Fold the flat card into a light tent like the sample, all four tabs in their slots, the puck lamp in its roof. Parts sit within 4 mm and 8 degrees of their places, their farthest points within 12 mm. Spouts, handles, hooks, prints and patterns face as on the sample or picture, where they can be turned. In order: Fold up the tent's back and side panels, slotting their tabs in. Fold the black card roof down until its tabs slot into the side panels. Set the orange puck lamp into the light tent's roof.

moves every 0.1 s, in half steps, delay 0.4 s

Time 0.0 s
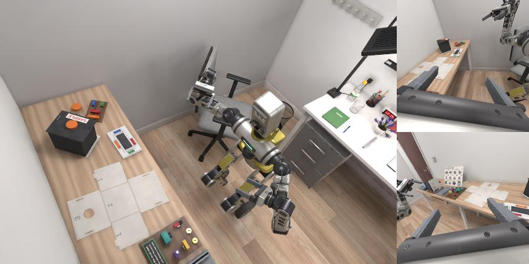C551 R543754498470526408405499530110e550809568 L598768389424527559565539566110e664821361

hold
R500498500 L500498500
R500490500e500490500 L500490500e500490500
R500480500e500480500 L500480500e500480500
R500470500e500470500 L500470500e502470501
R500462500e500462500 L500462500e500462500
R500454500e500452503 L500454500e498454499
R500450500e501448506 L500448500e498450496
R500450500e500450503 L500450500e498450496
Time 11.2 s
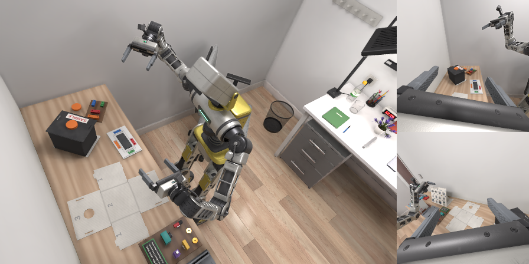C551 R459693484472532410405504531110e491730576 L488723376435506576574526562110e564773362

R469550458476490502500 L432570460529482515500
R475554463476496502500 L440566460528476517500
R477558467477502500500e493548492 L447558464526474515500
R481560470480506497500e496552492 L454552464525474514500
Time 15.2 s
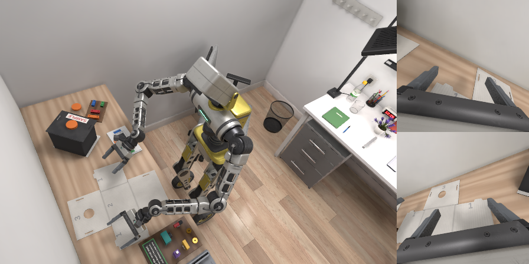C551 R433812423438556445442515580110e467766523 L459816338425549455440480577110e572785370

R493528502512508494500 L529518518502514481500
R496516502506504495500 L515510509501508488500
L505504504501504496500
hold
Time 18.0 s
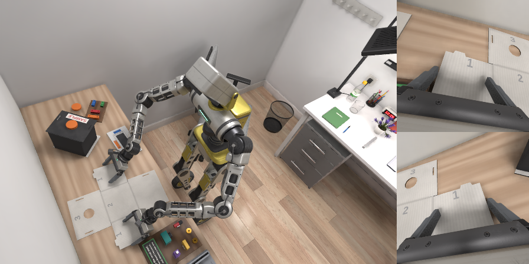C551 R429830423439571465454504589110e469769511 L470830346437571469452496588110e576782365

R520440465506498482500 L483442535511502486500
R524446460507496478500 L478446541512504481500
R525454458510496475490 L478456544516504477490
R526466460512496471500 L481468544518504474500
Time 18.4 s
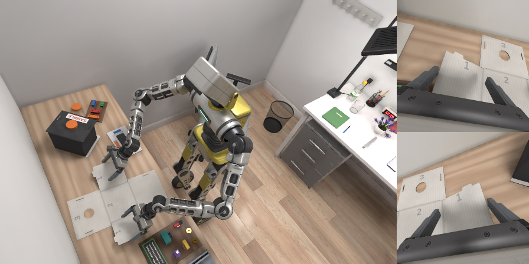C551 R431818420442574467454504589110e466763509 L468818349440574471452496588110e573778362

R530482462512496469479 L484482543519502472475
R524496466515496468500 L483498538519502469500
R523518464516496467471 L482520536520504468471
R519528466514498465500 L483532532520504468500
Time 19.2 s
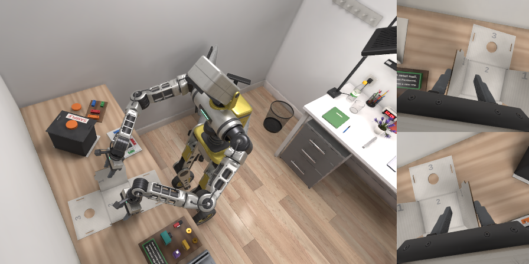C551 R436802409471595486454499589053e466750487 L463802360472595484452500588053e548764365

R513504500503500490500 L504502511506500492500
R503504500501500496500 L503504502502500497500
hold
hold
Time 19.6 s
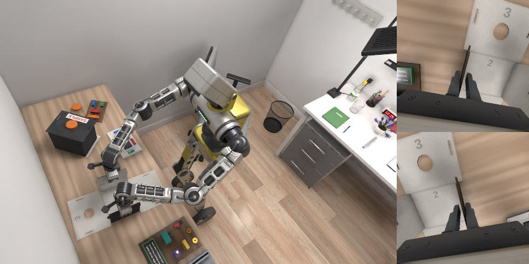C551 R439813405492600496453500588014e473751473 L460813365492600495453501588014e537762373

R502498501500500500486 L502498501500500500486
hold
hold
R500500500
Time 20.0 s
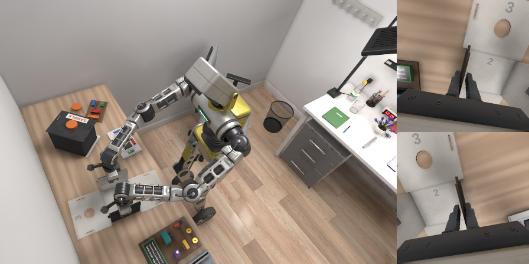C551 R440813405494600497453500588014e475751471 L461814365494600497453500588014e536761374

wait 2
R508492503494500511500 L505492504495500509500
R514484508490500520500 L514484508490500520500
R525478514485500529500 L526478512486498527500
R528476517483500532500 L529478515484500533500e576544468
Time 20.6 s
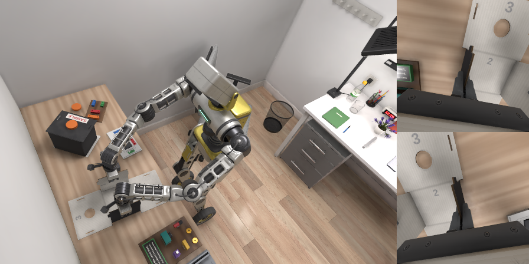C551 R440813405494600497453500588002e475750471 L461814365494600497453500588002e536761374

R531478516481500534500e472502565 L532478515483500535500
R532480517483500535500e481502554 L533480516481500534500
R535482517483500535500 L532484517481500534500
R536486518481500534500 L534488519481500534500
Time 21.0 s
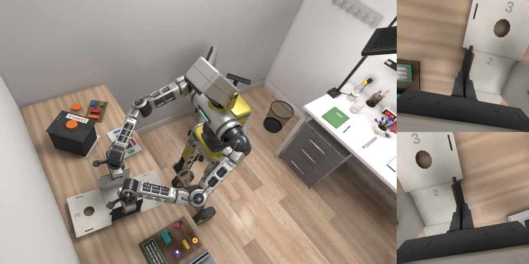C551 R443810407478597489453500588002e467754486 L464810367479597488453500588002e550769367

R536488518481500534500 L535490517481498534500
R536490518483500535500 L536492518481500534500
R535494520483500535500 L536496518481500534500
R535496520483500535500 L536498518481500534500
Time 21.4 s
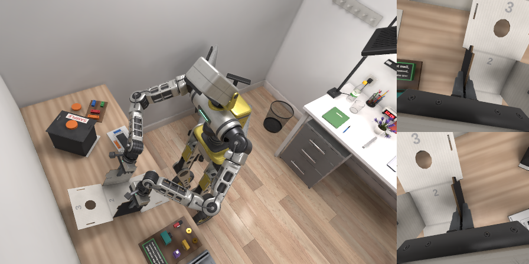C551 R450806411455586476453500588002e464755496 L471806371455586476453500588002e565775363

R535500520483500535500 L536502518481500534500
R535502520483502535500 L535504517481500534500
R536506518483502535500 L535508517481498534500
R536508518483500535500 L536510515481498534500
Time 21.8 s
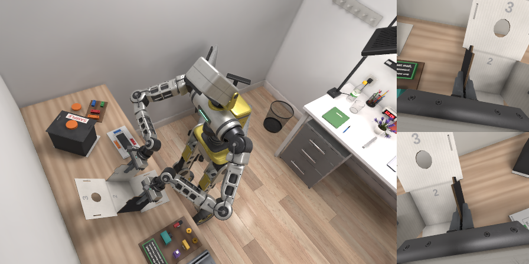C551 R458804415436569466453500588002e465759500 L479804375436569466453500588002e580779362

R534512519481500534500 L536512515483498535500
R534514519481500534500 L535514517481500534500
R532516517482502536500 L533516516481498534500
R532518517483502535500e540554498 L532518515481498534500
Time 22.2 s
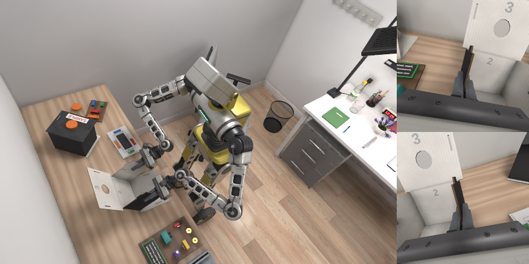C551 R466804419421546458453500588002e469766499 L487805379421546458453500588002e594783365

R526518515484502531500e543558510 L527520514484498531500
R522516514486502525500e539548512 L521516512486498525500
R512508507491502515500e523526506 L512510507492498514500
hold
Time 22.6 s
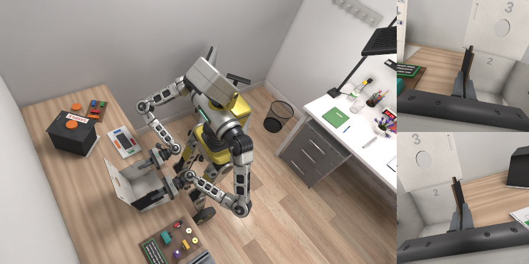C551 R474808423413519454453500588002e475775497 L494808383413519454453500588002e604786371

hold
hold
R504504501495502506500 L506504499498500506500
R509510505493504512500e523522500 L509510502494502511500
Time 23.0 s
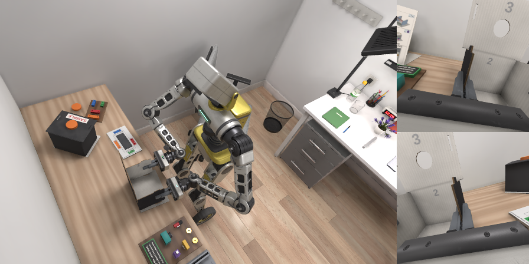C551 R478810425412502453453500588002e480781499 L498810385412502453453500588002e605788375

R509510505493504512500e526526505 L510512503494502511500
R508508503494502508500e521520506 L508508503497500508500
R504508501496502505500e515514507 L503510502499498504500
R502508501e512514507 L502510501
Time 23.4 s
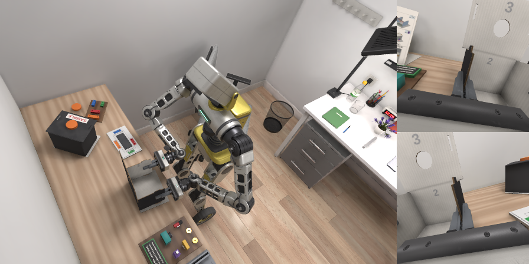C551 R478811425412499453453500588002e482783499 L499811385411499454454500589002e606788375

Re508508506
hold
hold
hold
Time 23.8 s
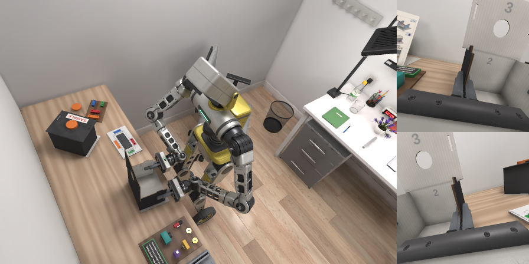C551 R480813426411493454454500589002e486787500 L500813386411493455455500589002e606789376

R500500500
hold
hold
hold
R500500500500500500522
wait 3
R498490499500500497540
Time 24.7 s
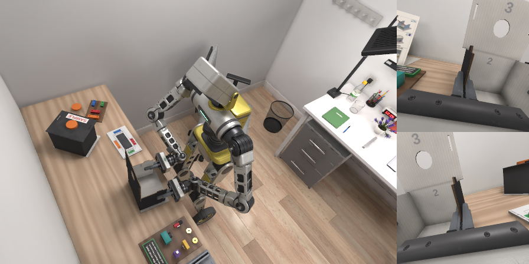C551 R480813426411493454454500589002e486787501 L500813386411493455455500589002e606789376

R497466500505500491540e494500524 L500504500
R496438499508500483530e494502541 L500502500
R494416498512500479500e498506544
R492404494513500477500e505508532
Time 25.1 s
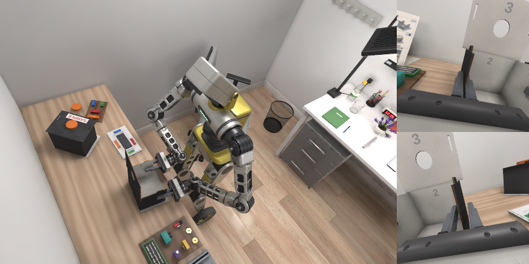C551 R480813426411493454454500589039e486787501 L500813386411493455454500589002e606789376

R491398488513498477500e499500507
R492400481512494479500 L500502500500500500500
R491400475510494480500
R492402471512492481500
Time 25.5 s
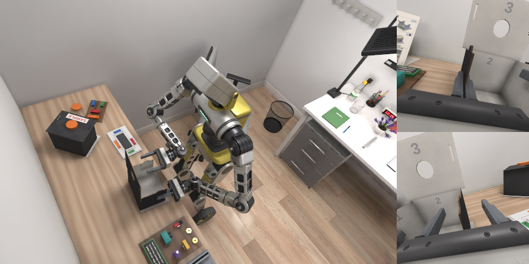C551 R479798425411508455454500589084e485788509 L500813386411493454454500589002e606789376

R493402467512492481500
R490406461512492481500
R480412454510490480500
R467422449512490481500
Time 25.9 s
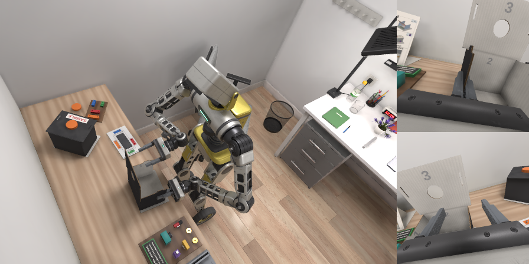C551 R477777421416526453451500587084e482783501 L500813386411493454454500589002e605789376

R450440441511490483500
R436462435508492486500
R426490432506492489500
R434518441505494494500
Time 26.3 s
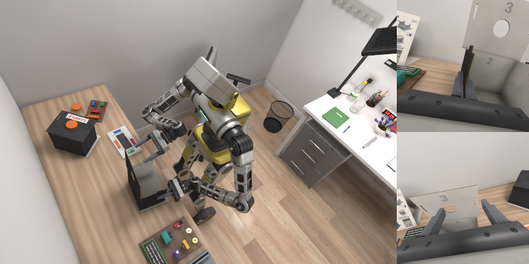C551 R473758412424541450446500584084e479774486 L500813386411493454454500589002e605789376

R462544468502496497500
R498552493501498498500
R531540516501500498500e516532512
R555524527502500497500
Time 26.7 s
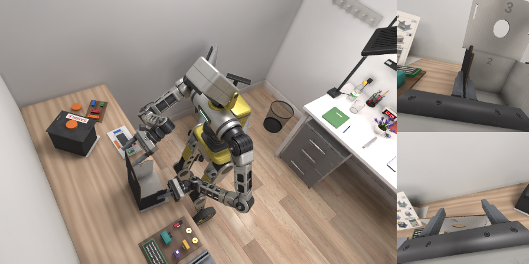C551 R460751399431552449441500581084e477766480 L500813386411493454454500589002e605789376

R573526537505500494500
R579542541506502492500
R581560543508502493500
R576574539509500495500
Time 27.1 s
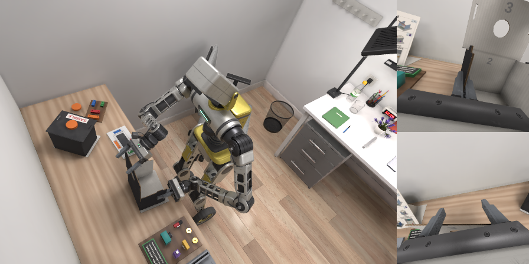C551 R461759399433554449440500580084e479771482 L500813386411493454454500589002e605789376

R567582534509500495500
R555586527509502495500e533544526
R540584521509502495500e531540529
R526582515509502495500
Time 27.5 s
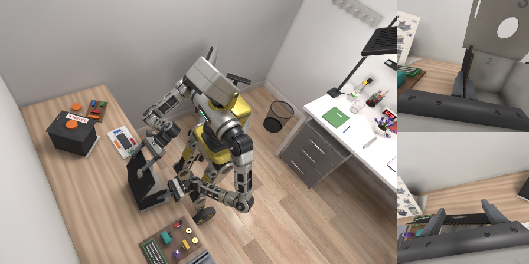C551 R478767407435558450440501580084e484779485 L500813386412493454454500589002e605789376

R517568511506502495500
R512556507504500495500
R508542503504500495500
R503532502
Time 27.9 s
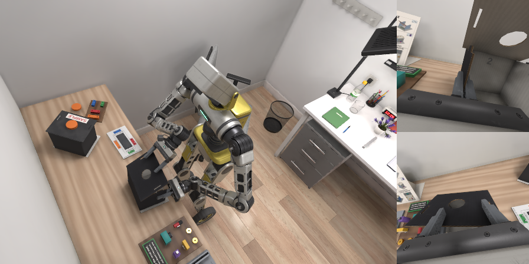C551 R489783413438563453439500580084e490786491 L500813386411493454454500589002e605789376

R500526500
R500520500
R500510500501500498500
hold
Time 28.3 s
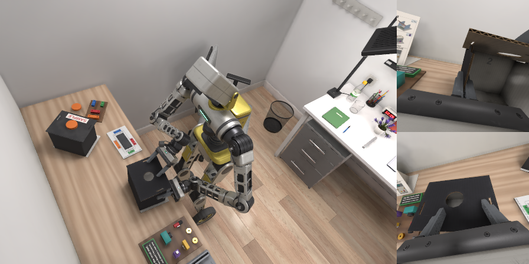C551 R491794414440566455440500580084e491789495 L500813386411493454454500589002e605789376

hold
L498500499
hold
hold
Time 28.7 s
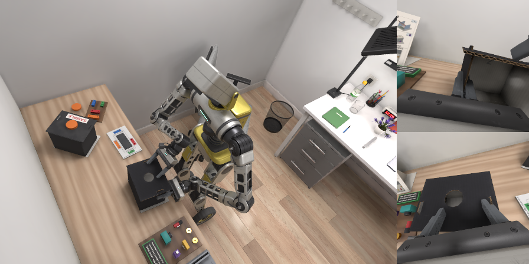C551 R491796414440566455440500580084e492789496 L500813386411493454454500589002e605789376

hold
L500500500500500500528
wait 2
L498500499
R498504503 L502500501501502498534
R485486519501504498500 L514498505503508492500
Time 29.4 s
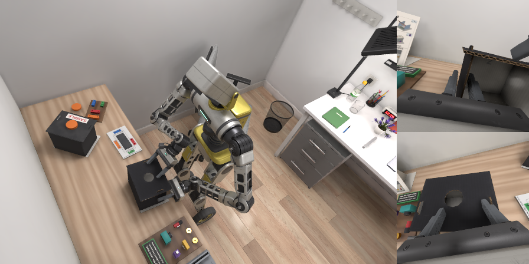C551 R491796414440566455440500580084e492789496 L500813386411493454454500589030e605789376

R468468541501508498500 L529498512505516486500
R449460562500508497500 L539494518506522482500
R435468576502508497500 L548492520509526479500
R428480583502510497500 L553490513508526476500
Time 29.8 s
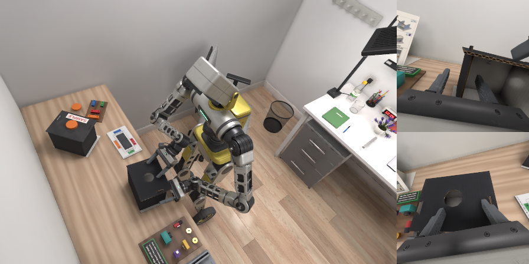C551 R490795416440567456441500581084e491789496 L501813386410495456456500590064e607788375

R426492585502514497500e481490586 L557490501508524473500
R428502589502520497500 L558486487507522472500
R429508591501522498500 L556486470506520469500
R429510592501524498500 L547486443506512467500
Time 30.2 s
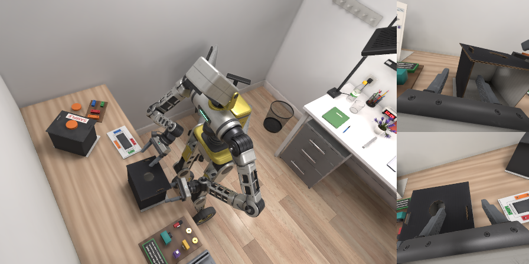C551 R478788431439568461446500584084e484786509 L511811390404511473473500596064e616775365

R430510593502526497500 L536486421505506468500
R430510593502528497500 L522488423502502474500
R433512592502528497500e510474579 L514492440502502481500
R432512594501528498500e515472575 L506496467
